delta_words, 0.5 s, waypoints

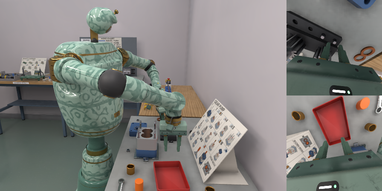R 127 467 782, 1 100 0, -100 0 6, 42. L 135 560 1279, 17 98 4, -17 -1 98, 26. Base. Camera 621, 0 28 96, 100 0 0

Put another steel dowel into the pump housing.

R right 0 L down 27 tipaway 0
